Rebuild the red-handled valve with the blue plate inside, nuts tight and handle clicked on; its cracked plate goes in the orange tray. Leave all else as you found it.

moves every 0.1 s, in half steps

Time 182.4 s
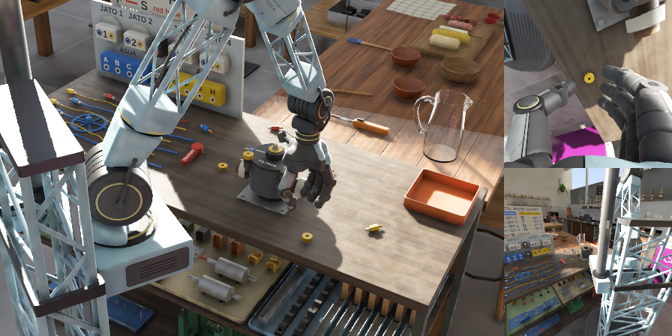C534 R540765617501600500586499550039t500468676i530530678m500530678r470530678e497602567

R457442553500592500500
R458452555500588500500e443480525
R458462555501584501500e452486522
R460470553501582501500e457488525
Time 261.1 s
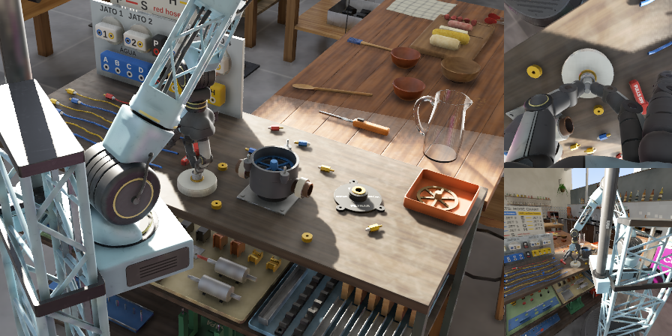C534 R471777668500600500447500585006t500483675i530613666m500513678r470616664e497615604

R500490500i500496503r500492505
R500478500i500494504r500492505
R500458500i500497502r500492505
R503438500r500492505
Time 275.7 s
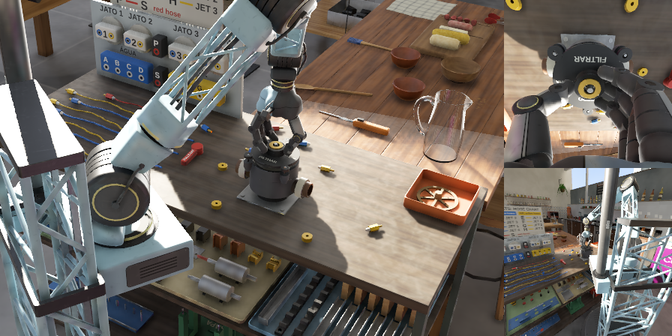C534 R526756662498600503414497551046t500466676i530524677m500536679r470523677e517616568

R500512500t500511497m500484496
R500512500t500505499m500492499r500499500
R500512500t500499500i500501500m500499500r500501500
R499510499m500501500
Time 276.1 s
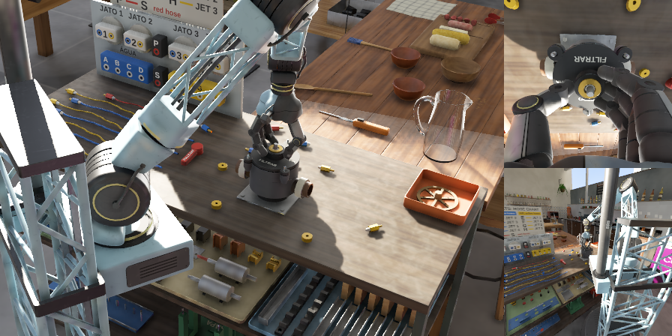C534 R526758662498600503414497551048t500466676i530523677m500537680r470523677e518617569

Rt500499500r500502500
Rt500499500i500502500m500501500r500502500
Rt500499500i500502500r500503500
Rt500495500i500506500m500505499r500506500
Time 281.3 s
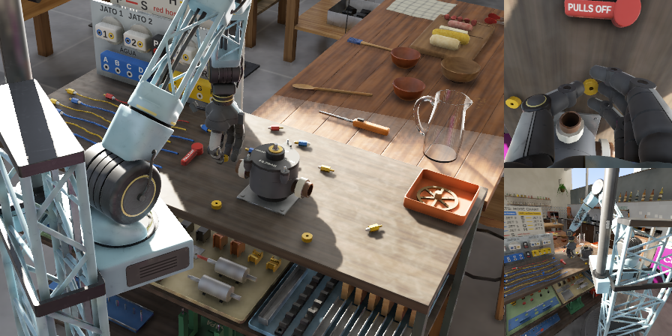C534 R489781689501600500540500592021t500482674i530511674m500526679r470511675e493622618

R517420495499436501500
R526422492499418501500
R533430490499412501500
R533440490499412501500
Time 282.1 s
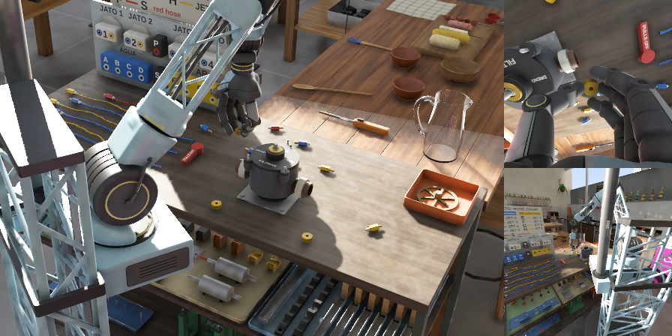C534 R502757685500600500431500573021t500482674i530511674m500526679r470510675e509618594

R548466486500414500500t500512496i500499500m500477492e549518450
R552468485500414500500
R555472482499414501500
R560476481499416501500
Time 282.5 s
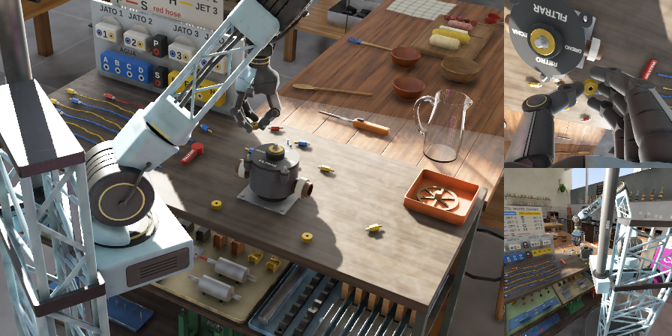C534 R513750682500600500402500520021t500482675i530511674m500526679r470510675e519621583

R562482481500416500500
R567486479500418500500e556538451
R568496478500426500500e556544457
R567506479500438500500e548544464
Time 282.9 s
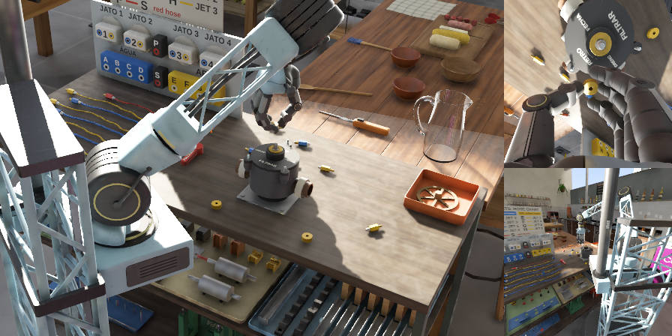C534 R526748678499600500406500466021t500482675i530510674m500526679r470510675e530629574

R547518485499460499500e534534481
R524524493e518520496
R509518497
R501508499
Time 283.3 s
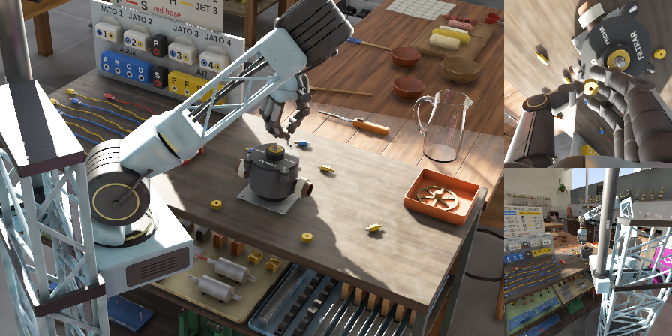C534 R531752677500600500411500455021t500482675i530510674m500526679r470510675e535634571

R500500500500500500500
R500500500
hold
R503500500
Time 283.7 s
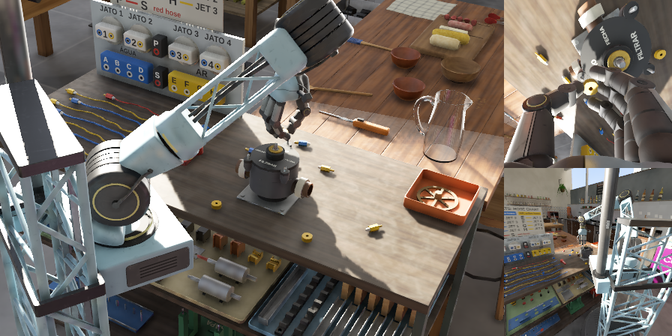C534 R531752677500600500411500455021t500482675i530510674m500526679r470510675e535634571

R508502503
R514506506
R515508507t500512496m500476492r500499500
R513512504
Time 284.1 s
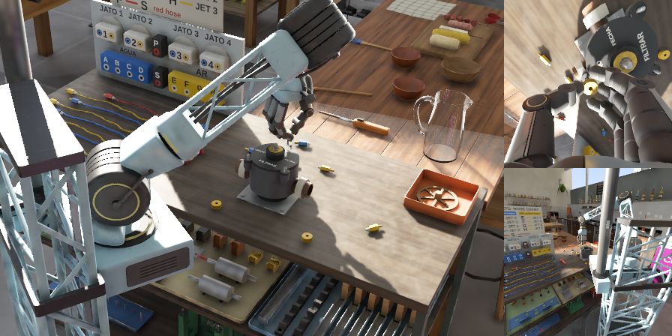C534 R534753678500600500411500455021t500481675i530510674m500526679r470510675e536635572

R508514503
R504518501
R500518500t500514495i500499500
R500514500
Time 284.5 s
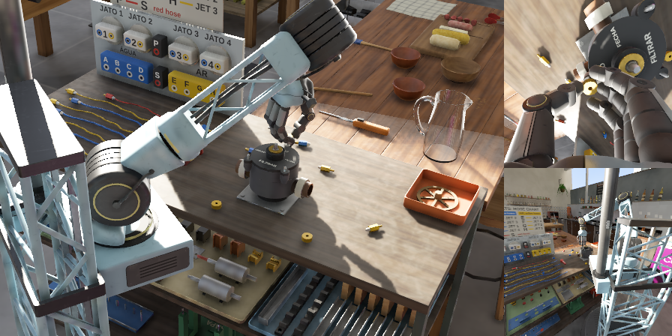C534 R535757678500600500411500455021t500481675i530510674m500525679r470510675e537637573

R500508500
hold
hold
Rt500512496i500500501
Rt500511496m500477492
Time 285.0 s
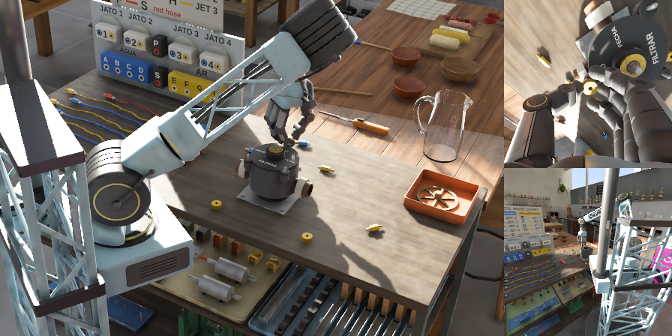C534 R535757678500600500411500455021t500481675i530510675m500525679r470510675e537638574

R500502500m500478492r500501500
R500508500500504500500t500511496i500501500m500480493
R499508499500534500500t500510496m500481493
R500504497500570500500t500510497r500501501
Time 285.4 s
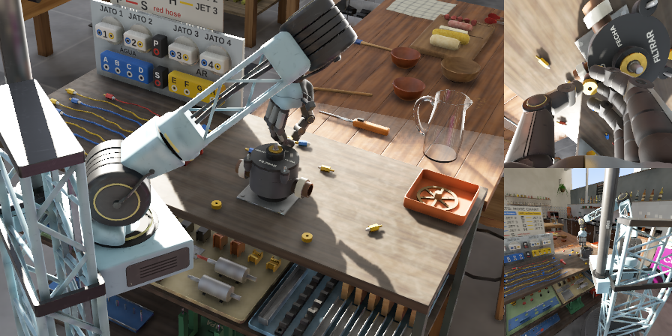C534 R535758678500600500407500462021t500480676i530510675m500524679r470510675e536637574

R500502497501592499500t500511496m500480493e467466518
R500502497501598499500t500513495i500499500m500479493r500499500
R500502497500600500500
R500502497500600500500r500499499
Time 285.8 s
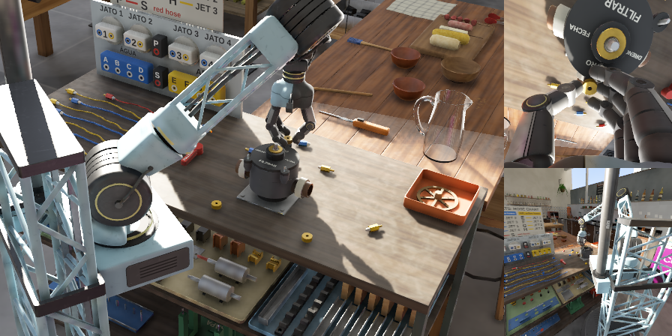C534 R535758677500600500404500527021t500480676i530510675m500524679r470510675e529629578

R499502499499600499500e460466525
R499502499499602499500
R499504499500604500500
R499502499501604499500
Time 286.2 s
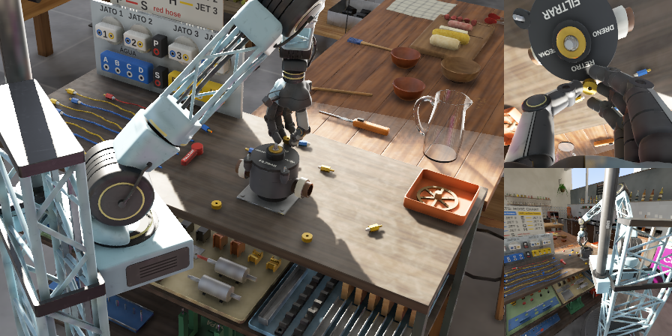C534 R534758677500600500445500584021t500480676i530510675m500524679r470510675e521623583

R499502499501604499500
R499502499499602499500e459478529
R497502500500602500500
R497502500500604500500
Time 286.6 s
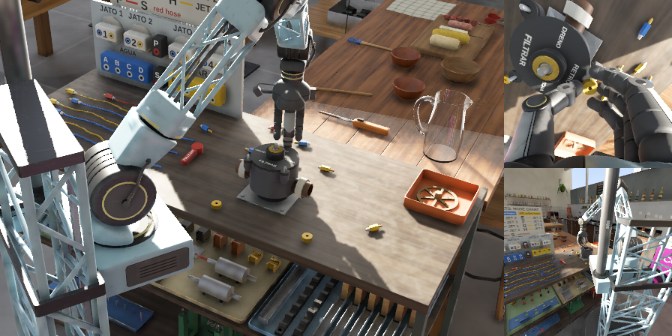C534 R534758677500600500514500599021t500480676i530510675m500524679r470510675e512618588

R497502500500604500500
R499502501499604499500
R499502501500604500500
R499502501500604500500e467490527
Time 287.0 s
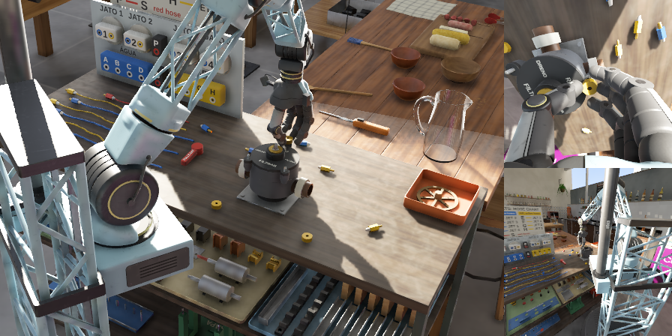C534 R533758677500600500577500564021t500480676i530510675m500524679r470510675e503614595

R500502500500602500500
R500502500500602500500
R500502503500602500500
R501502501499604501500
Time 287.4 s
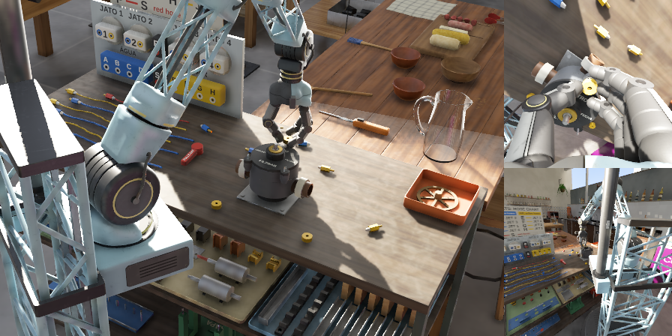C534 R533758678500600501600500497021t500480676i530510675m500524679r470510675e496612600

R501502501497604500500
R501502501499604499500
R501502501499602499500e470498524
R501502501500602500500
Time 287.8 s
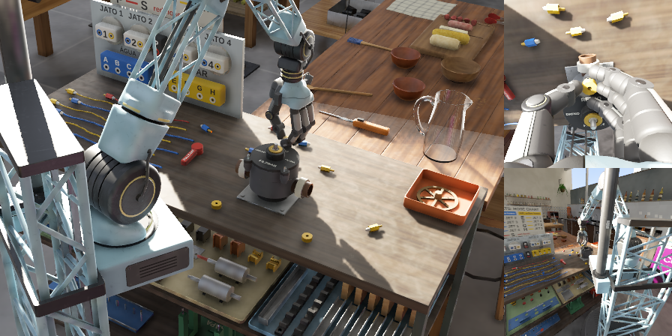C534 R534758678500600500573500431021t500480676i530510675m500524679r470510675e489611605

R503502500500600500500
R501502501501592499500
R501502501500570500500t500508498m500488497
R500502500500540500500t500501500m500499500
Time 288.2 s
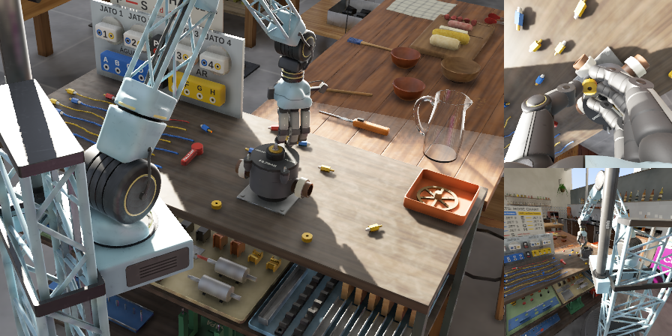C534 R534758679500600500519500402021t500480676i530510675m500524679r470510675e483611610

R500502500500516500500t500499500i500501500m500500499r500501500
Rm500501500
Rt500499500i500502500r500502500
Rt500499500i500502500m500501500r500502500
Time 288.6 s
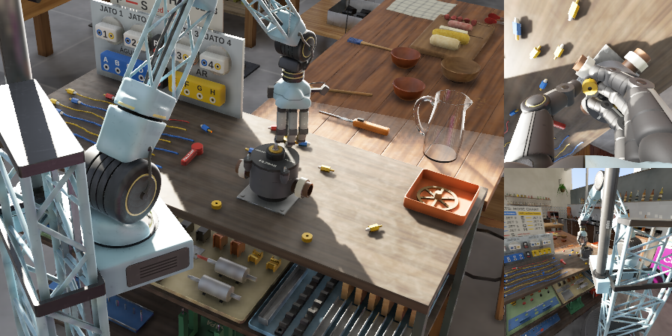C534 R534759679500600500511500401025t500478676i530511675m500527679r470511675e483611610

Rt500495499i500505500m500504499r500505500
Rt500491499i500513502m500507499r500512502
Rt500490499i500516502m500508499r500516502
Rt500493500i500514502m500504500r500513503
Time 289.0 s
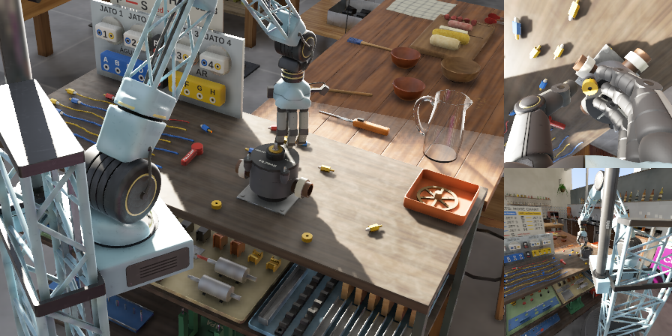C534 R534759679500600500512500401040t500470675i530524677m500533678r470523676e483612610

R500494500500484500500m500499500r500508502
R499482499500456500500i500504501r500506502
R499476499500428500500m500497500r500506501
R499478496500410500500m500498500
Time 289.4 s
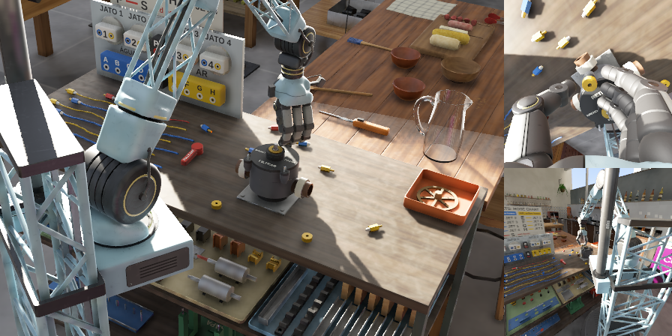C534 R534755679500600500545500411040t500468676i530530678m500531678r470530678e484610607

R499486499500402500500r500501500e529496466
R499492499500398500500
R500498497500398500500r500499500
R497500497499398501500
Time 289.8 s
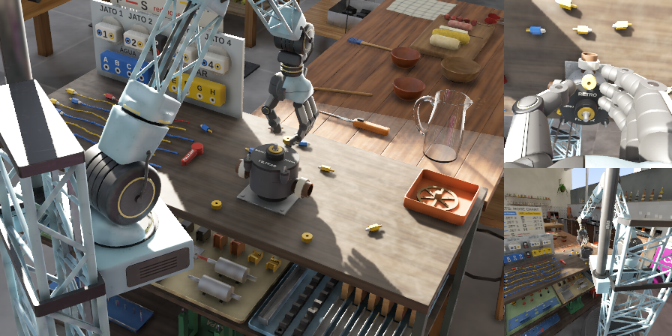C534 R534754678501600500593499462039t500468676i530530678m500530678r470531678e490610601

R497500497500400503500
R500500497500398503500
R501500496501398501500e538508471
R501500499500396500500
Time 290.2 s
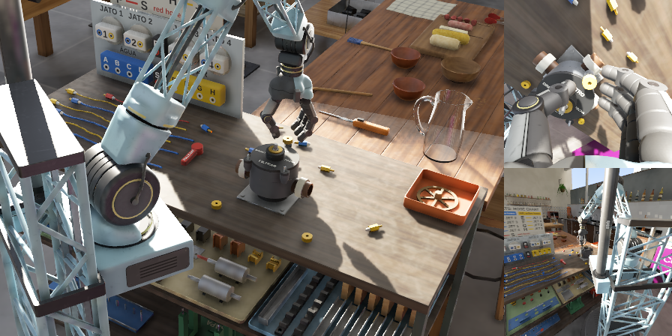C534 R533754678500600500594500533039t500468676i530530678m500530678r470530678e496611597

R501500496500396500500
R500500497500396500500
R503500497499396501500e544514471
R501500499499396501500
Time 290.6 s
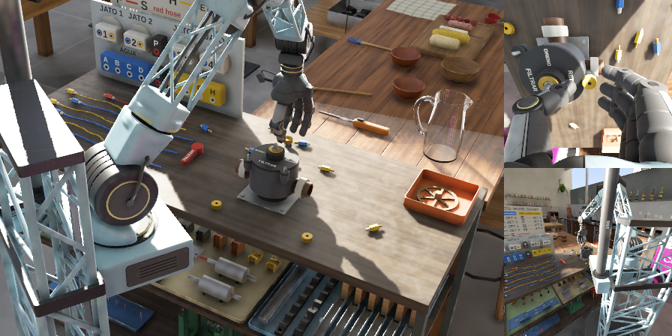C534 R534754677500600500547500588039t500468676i530530678m500530678r470530678e504613591

R504502499500396503500
R501502499501396501500
R503500500500396500500
R503500500500398500500e544526474
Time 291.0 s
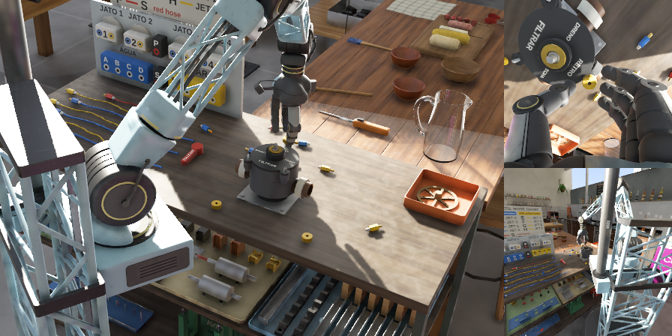C534 R534754677500600500476500597039t500468676i530530678m500530678r470530678e512617586

R501500501499400501500
R503502500499400501500
R501500501500400500500
R500500503500404500500e543530475
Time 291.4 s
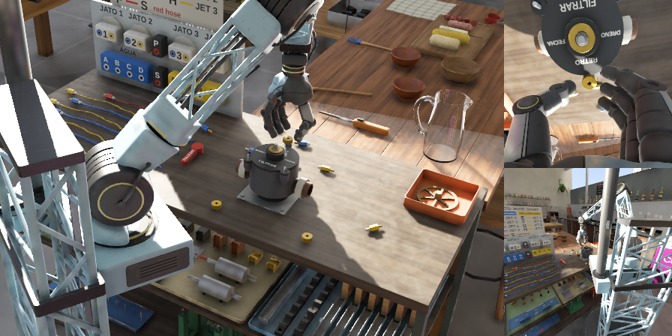C534 R534754678500600500419500558039t500468676i530530678m500530678r470530678e521622581

R500500500500414500500
R501504501500428500500
R501514501500458500500
R499524501t500501500i500498500m500498500r500498500
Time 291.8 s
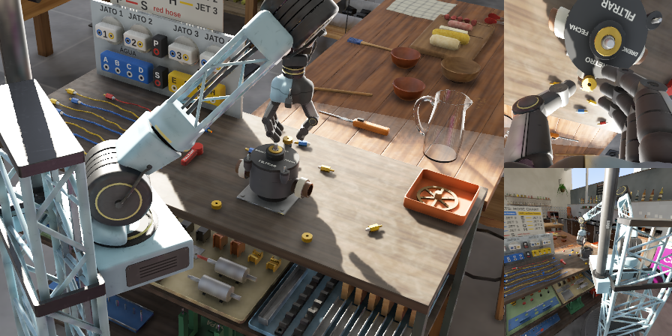C534 R535756678500600500402500520039t500468676i530530678m500530678r470530678e527628578

R500524500t500505500i500495500m500495500r500494500
R499516499t500508500i500491500m500491500r500491500
R499508499500500500500t500510500i500495500m500490500r500495500
Rt500504500i500495500m500495500r500494500
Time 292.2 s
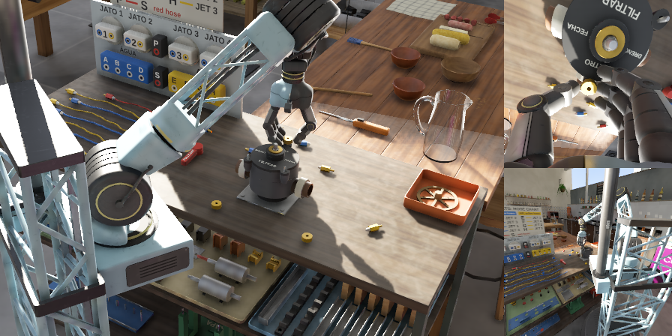C534 R534759678500600500402500520025t500475676i530523678m500524679r470523678e528629579

Rt500504500i500496500m500501500r500495500
Rt500503499i500498500m500497499r500498499
Rt500510496i500496498m500492497r500496498
R501500499500524500500t500516494i500493497m500487496r500493497
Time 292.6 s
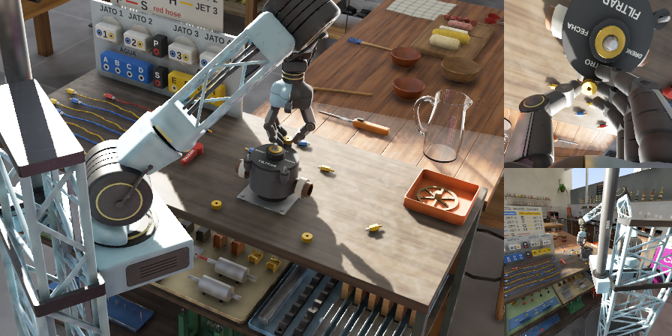C534 R535759678500600500402500521023t500478675i530519677m500524678r470518677e528629579

R500500497500560500500t500517493i500493497m500487496
R499498499500588500500i500494498m500486496r500494498e466472519
R496498499500596500500m500484495
R496500499500600500500t500514495
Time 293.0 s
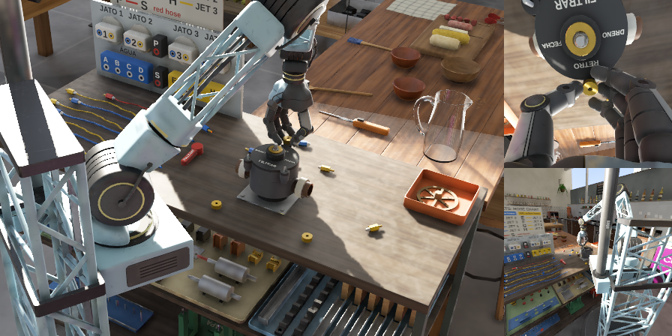C534 R535759677499600500431500573022t500480674i530512675m500525678r470512675e523625582

R496498499501602499500
R496498499500604497500i500499500m500483495r500499500e456472526
R497500500499604499500
R496500501500604500500
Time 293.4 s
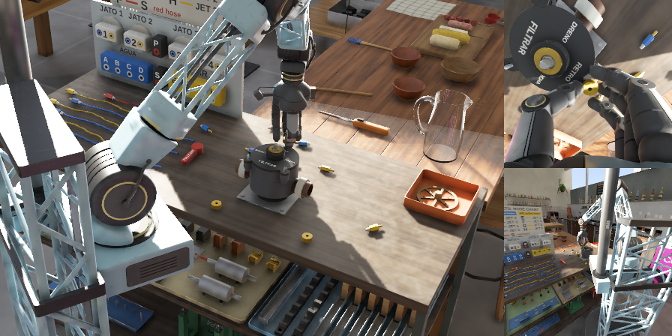C534 R534759677500600500497500600021t500480675i530511675m500525678r470511675e514619587

R496498501500602500500
R496498501500602500500
R497500503500604500500
R497500503499604499500t500513495m500483495
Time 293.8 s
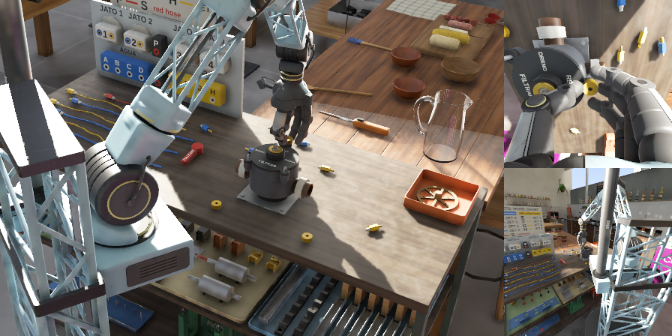C534 R533759677500600500565500576021t500481675i530511675m500525679r470511675e505615593

R499500501499604499500t500512495
R500500503500604500500t500512496i500500501e466490525
R500498503500604500500t500511496i500501501r500501501
R500500503500602500500
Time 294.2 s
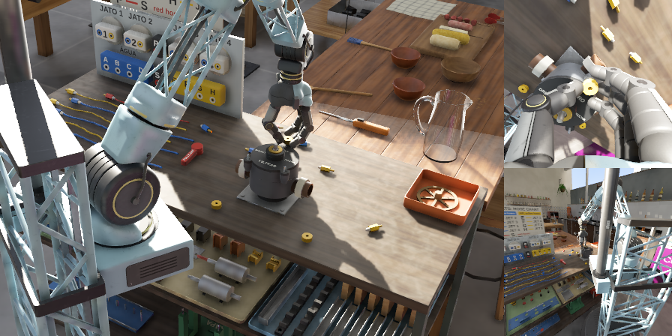C534 R533759678500600500599500513022t500480675i530512675m500525679r470511675e498613599

R500500503499602499500t500511496m500484496
R501500501500604500500t500509497i500501501m500487497r500501501
R501500501500604500500t500508498i500502501m500487497e470498524
R501500501500604500500t500507498m500488497r500502501
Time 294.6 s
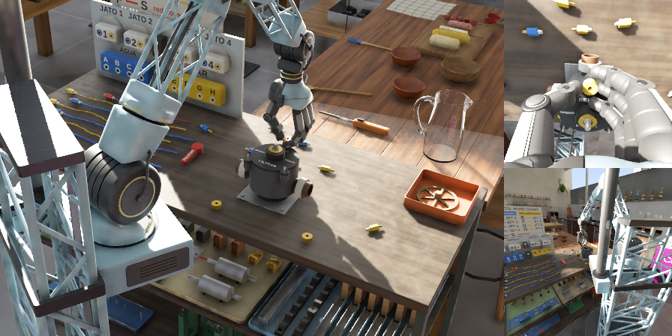C534 R533759678500600500583500444022t500480676i530513676m500525679r470513676e490612604

R503500500499596499500t500506498i500502500
R503500500499586499500t500504498i500503500m500490497r500503500
R503500500500562500500t500502499i500501500m500495499r500501500
R500500500500534500500t500501500i500499500m500501500r500499500
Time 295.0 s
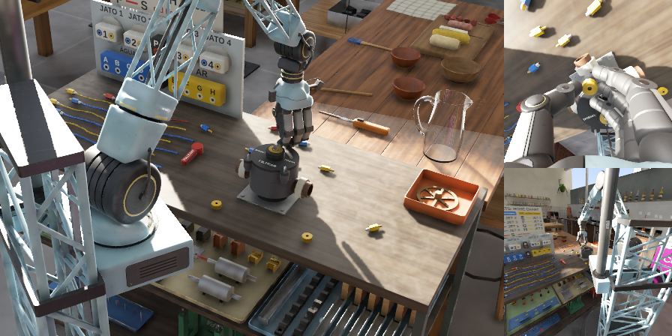C534 R534759679500600500543500410023t500479676i530515676m500525679r470515677e485612609

R500500500t500501500i500499500r500499500
Rt500500499m500501500
Rt500499500i500501500m500501500r500501500
R501500499500500500500t500498500i500502500m500502500r500502500
Rt500494500i500507500m500505499r500507500
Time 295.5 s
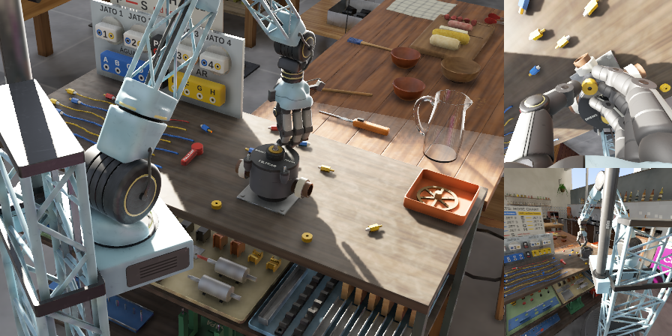C534 R534759679500600500541500409027t500477676i530515676m500527679r470514677e484612609

R500500500t500490500i500512501m500506499r500513501
Ri500513501m500505499r500513501
Ri500510501m500502499r500510501
R500498500500496500500i500505501m500499500r500507501
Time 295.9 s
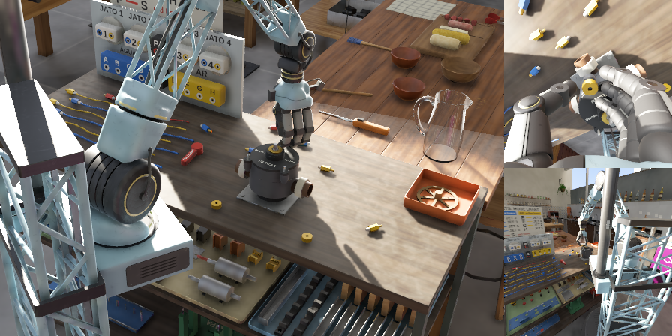C534 R534759679500600500541500409041t500468676i530528677m500533678r470526677e484612609

R499490499500472500500t500499500m500498500r500506501
R497478497500442500500m500498500r500506501
R499476496500418500500i500501500r500503501
R499480496500406500500m500499500r500499500e529494464
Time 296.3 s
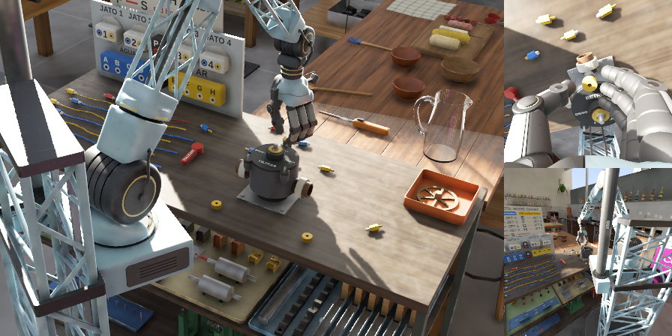C534 R533756678500600500569500428040t500468676i530530678m500531678r470532678e486610606

R500490497501400501500
R500494497501398501500
R500498497500398503500
R499500499499398501500
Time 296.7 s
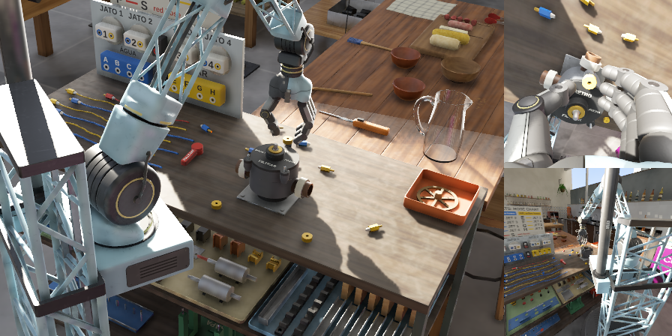C534 R533754678500600500600500491039t500468676i530530678m500530678r470530678e493610599

R501500496500400500500
R501500496500400500500
R500500497500398500500
R501502499499398501500e543514472
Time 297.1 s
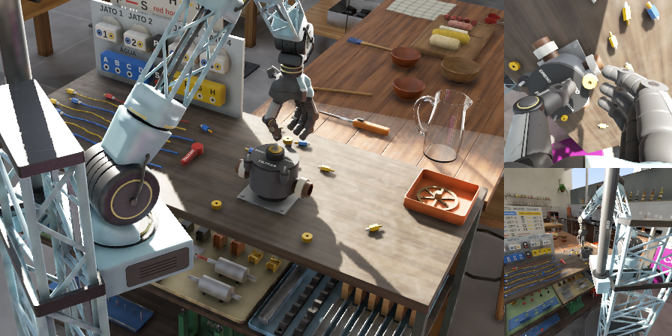C534 R533754677501600500581500559039t500468676i530530678m500530678r470530678e499612595

R501502499500398503500
R504500499500400503500
R501500499500400500500
R503500500500400500500
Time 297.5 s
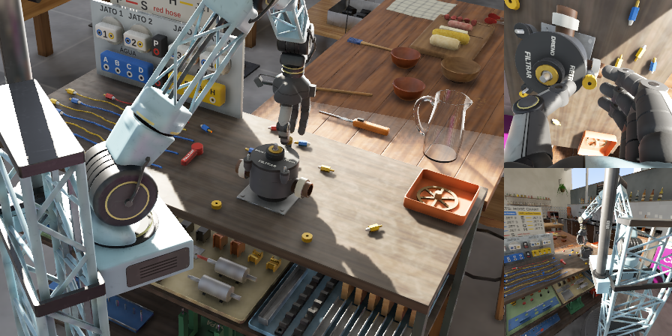C534 R534754677500600500523500597039t500468676i530530678m500530678r470530678e507615589

R501500499500398500500
R504500499499398501500e547524471
R501500501500398500500
R501500501500400500500
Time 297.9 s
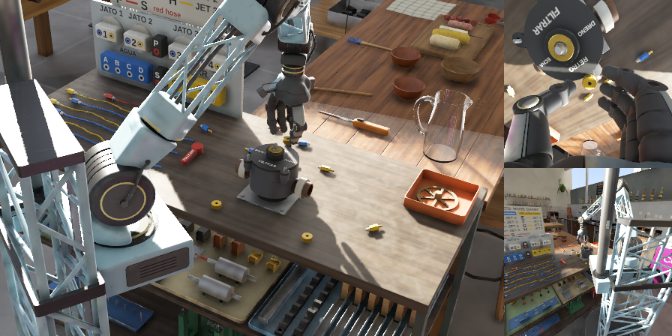C534 R534754677500600500453500588039t500468676i530530678m500530678r470530678e516619584

R501500501499400501500
R501500501499402501500
R501500501501410501500e543532475
R501502501501426501500
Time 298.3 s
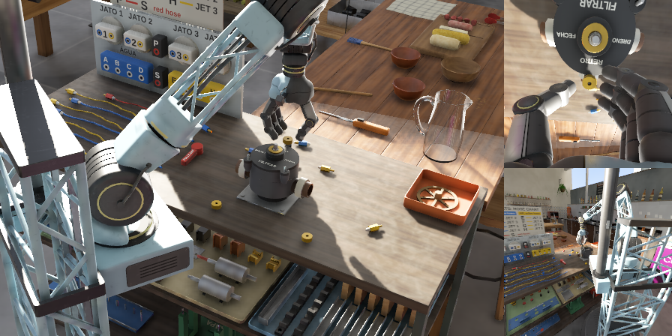C534 R534754678500600500408500538039t500468676i530530678m500530678r470530678e524624579

R500514500500458500500
R500524500t500502500i500498500m500498500r500498500
R500526500t500506500i500495500m500494500r500494500
R500516500500500500500t500509500i500492500m500491500r500491500
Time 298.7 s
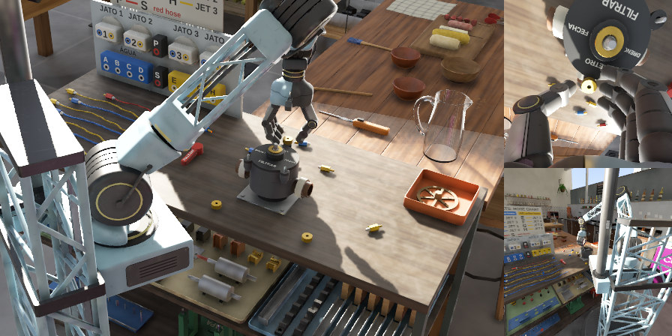C534 R535758678500600500402500520036t500469676i530529678m500528678r470528678e527628579

R500508500t500510500i500490500m500495500r500494500
Rt500505500i500495500m500499500r500495500
Rt500504500i500495500m500501500r500496500
Rt500504499i500500499m500496499r500498500
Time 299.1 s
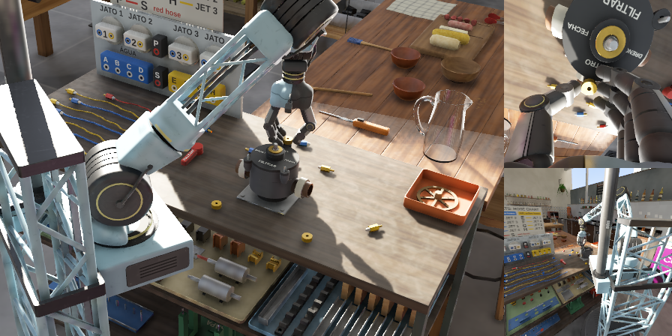C534 R535759678500600500402500520025t500477676i530521678m500525679r470521678e528628579

Rt500510496i500496498m500491497r500495498
R499500499500524500500t500516493i500494497m500487496r500493497
R499500499500560500500t500516493i500493498r500493497
R497500497500588500500t500516493m500486496r500494498e466472519
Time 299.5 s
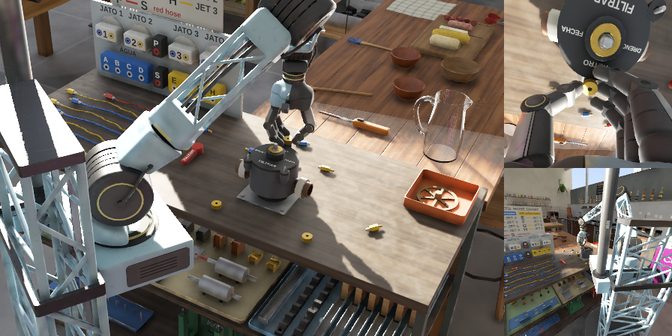C534 R535759677500600500407500538022t500480675i530515675m500525678r470515676e525627581

R497500497500600500500t500515494i500497499
R496498499500604500500i500498500m500485496
R496498499499604499500t500515494
R496498499499604499500e457474528
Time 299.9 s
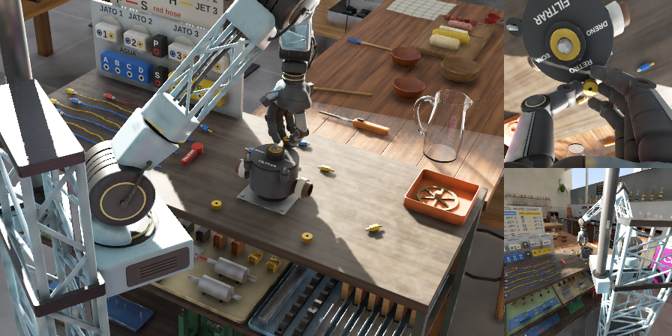C534 R534759677499600500455500589021t500481674i530512675m500525678r470511675e517621586

R496500501500604497500i500499500m500483495r500499500
R496500501501604499500
R496498501500604500500
R497498503500604500500t500513495m500484495
